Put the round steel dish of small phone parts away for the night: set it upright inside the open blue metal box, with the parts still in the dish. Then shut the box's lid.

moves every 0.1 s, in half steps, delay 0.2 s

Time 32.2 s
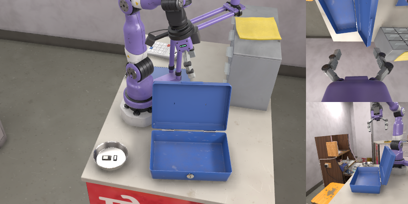C542 R531658462532595501510496599082

hold
R500504500501492502500
R497512499502482504496
R495522498500468506500
R493530499501452508500
R489534500502444510500
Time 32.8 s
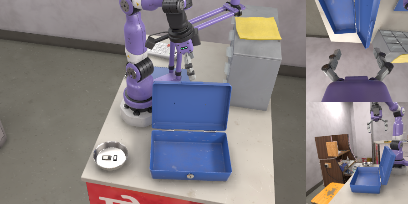C542 R531661462528596507491496599078

R487536501503440507494
R485538500505438507500
R484536498504438505500
R484534498503438503500
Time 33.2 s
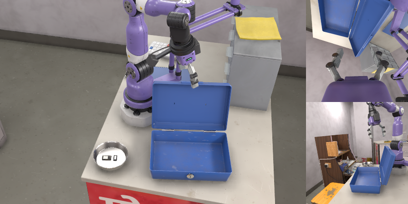C542 R528668462517597519452492587072

R482534499503438501493
R480534498503438501500
R479534496502438499497
R479534496504438498500
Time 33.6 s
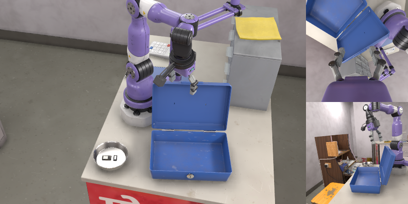C542 R523677462503596527414489550063

R478532494504438498496
R478532494502438499500
R477532492502438499497
R477532492504438498500
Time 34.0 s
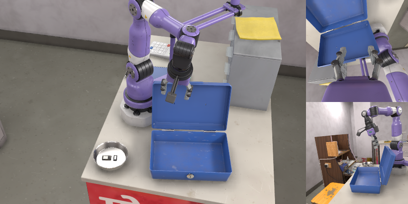C542 R519683460493596529401489510058

R476534490504438500497
R476532488504438500500
R476530488504438500496
R476528488505438502500
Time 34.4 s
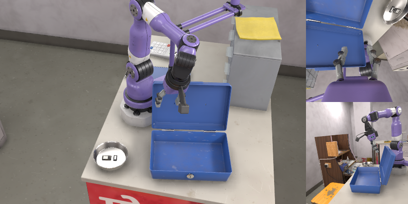C542 R514691458480595525408490463052

R477528486505438502497
R476528484505438502500
R475528482506440504496
R475526480507440506500
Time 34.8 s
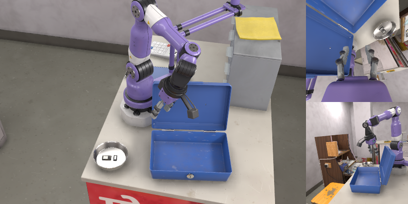C542 R508698454467593516440492420042

R475526480509438505496
R477526481509438507500
R476524479508440510496
R476522479508440510500
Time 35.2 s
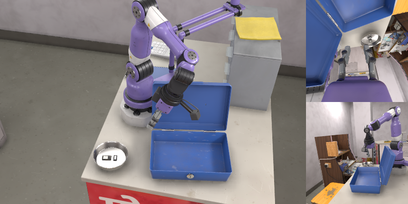C542 R502704450457590504484497401034

R476522479511440511496
R476524478512440513500
R476524478512440513500
R476524479512440514500
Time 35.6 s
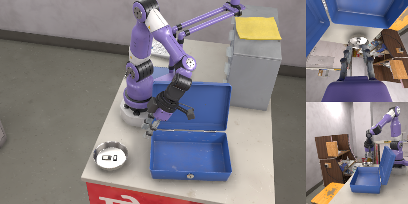C542 R497708446451587492524505403028

R477526481513442516500
R475528482515444515500
R476530484515446515500
R478528488512458513500
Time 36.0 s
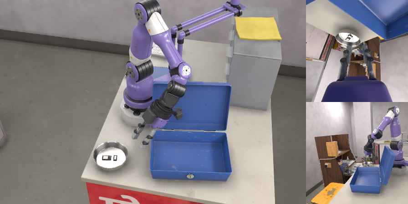C542 R492715441448583479562520424028

R480526493509472507500
R486518497506486504500
hold
hold
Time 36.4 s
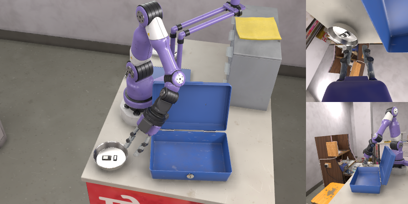C542 R488720439448581473576530443028

R499502498
R493512494497500499500
R485522491
R483528490
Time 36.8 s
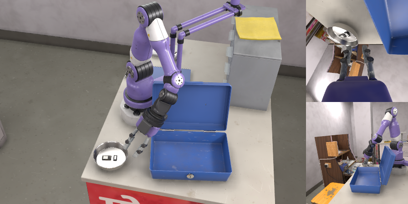C542 R486722438448581472576529442028

R482530488
R483528490
R486524493500500500485
R489518494
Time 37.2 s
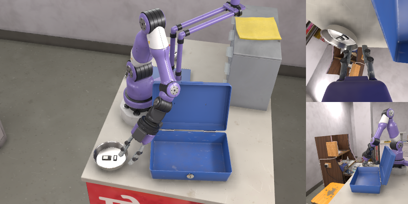C542 R483728436448581472576529442028

R490514496
R495508498
hold
hold
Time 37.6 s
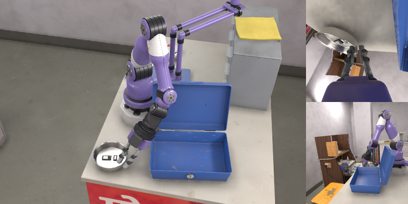C542 R481731435448581472576529442013

R500500500500500500487
hold
hold
hold
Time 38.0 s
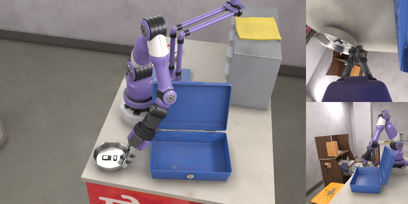C542 R481731435448581472576529442004

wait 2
R506482500
R516462498500502500500
R536446494500506500500
R556438490500508500500
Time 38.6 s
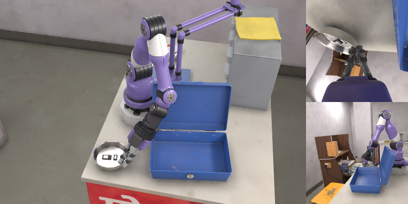C542 R482728435449581472576529442003

R573440489501508502500
R585448491
R595464495
R601478497
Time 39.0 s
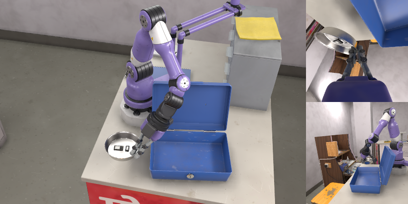C542 R498714433447581475573529438003

R602490501500498500500
R602498506499496498500
R596506508499496498500
R587512507
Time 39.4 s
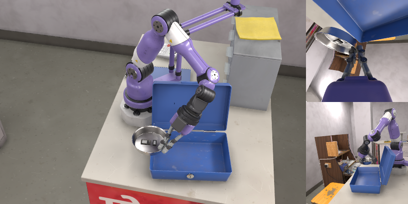C542 R518711434447581475573529439003

R567514505502498499500
R544512501
R522506500
hold
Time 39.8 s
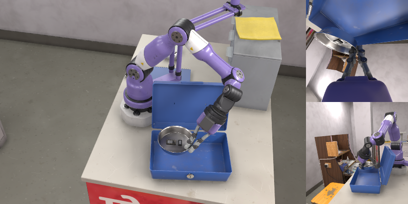C542 R535713435448581474575529440003

hold
hold
R500518500
R500538500501500502500
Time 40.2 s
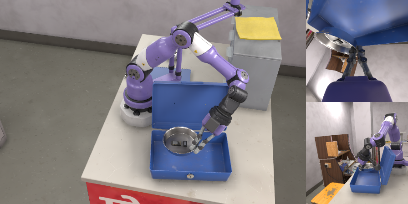C542 R536714435448581474575529440003

R500552500
R501558502
R501548502500500500500
R500532500
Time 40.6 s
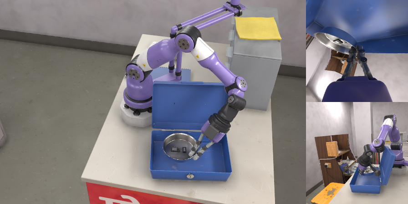C542 R536726435447581474574530440003

R500520500
R500514500500500500514
R500508500
hold
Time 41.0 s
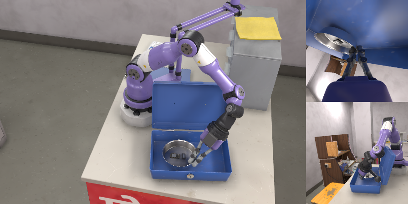C542 R536730435447581474574529440003

hold
hold
hold
hold
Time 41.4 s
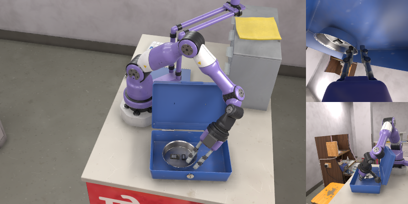C542 R536730435447581474574529440020

hold
R510484504
R522468511499500498500
R527454513496500491500
R529444512492502482507
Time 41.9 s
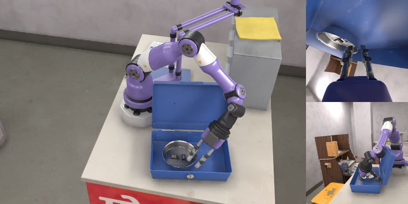C542 R539726437448582474575528440020

R527442513492504471500
R524444512493508462511
R522446511494510459500
R520448511498510460515
